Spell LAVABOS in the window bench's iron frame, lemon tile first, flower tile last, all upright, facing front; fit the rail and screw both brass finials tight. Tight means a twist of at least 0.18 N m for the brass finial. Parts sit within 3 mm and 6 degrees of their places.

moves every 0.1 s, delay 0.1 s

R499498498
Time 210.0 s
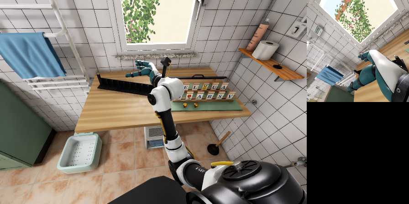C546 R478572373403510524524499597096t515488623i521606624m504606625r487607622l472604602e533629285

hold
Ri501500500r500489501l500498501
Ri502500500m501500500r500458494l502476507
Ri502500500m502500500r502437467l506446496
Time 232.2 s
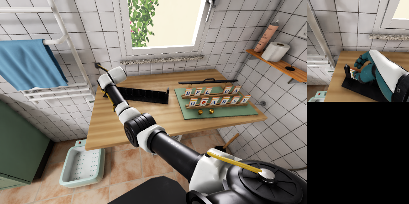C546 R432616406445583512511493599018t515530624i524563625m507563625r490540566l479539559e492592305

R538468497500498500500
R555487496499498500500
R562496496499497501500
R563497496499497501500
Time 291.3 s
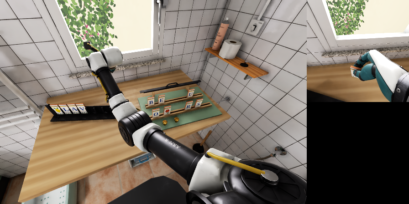C546 R428594395442582500500500600002t515538624i523555625m507555625r490542556l478542551e488588304

hold
B499500500
B492504503
B480510509
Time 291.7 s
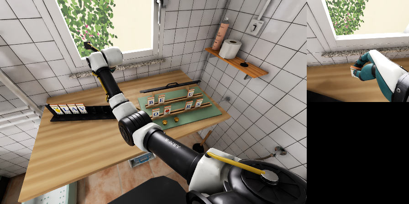C546 R428595395442582500500500600002t515538624i523555625m507555625r490542556l478542551e488588303

B466517514
B455522518
Rt500515495i499493498r500501500 B451525520
R500498498 B452524520
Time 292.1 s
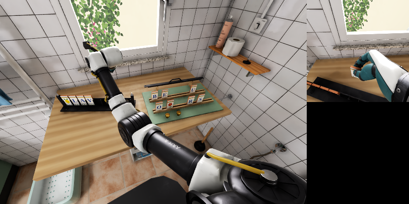C546 R428594394442582500500500600002t515538624i523555626m507555625r490542556l478542551e488589303

B459520517
B471514512
B486507506
hold
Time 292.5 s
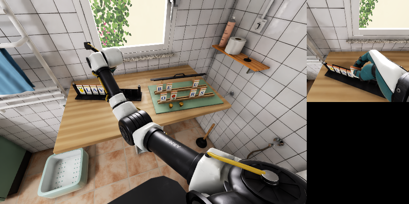C545 R428594396442582501500499600002t514538625i524555626m507555625r490543556l478542551e488588307

hold
hold
hold
hold
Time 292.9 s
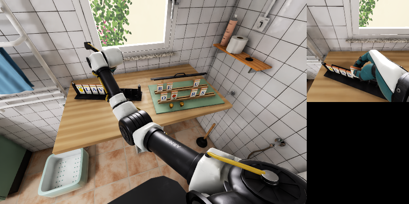C546 R428595395442582500500500600002t514538625i524555626m507555625r490543556l478542551e488588304

hold
hold
hold
hold
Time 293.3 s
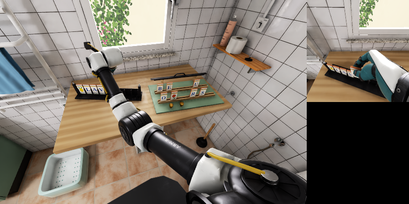C546 R428595395442582500500500600002t514538625i524555626m507555625r490543556l478542551e488588304

hold
R501509501
R502521505
R503530508
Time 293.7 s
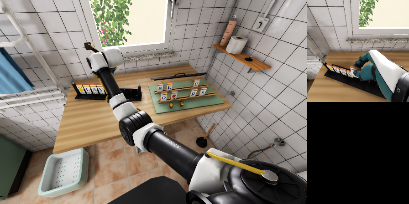C546 R428598397442582500500500600002t514538625i524555626m507555625r490543556l478542551e489590305

R503527508
R502518504
Rt502515495
hold
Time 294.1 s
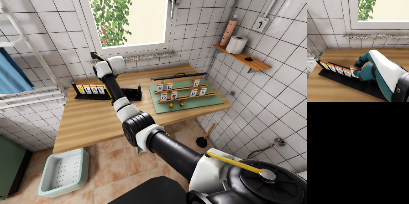C546 R429606399442582500500500600002t514538625i524555626m507555625r490543556l478542551e491591305

hold
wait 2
R499500500501501500500
R498501501501502501500
R497503501502502501500
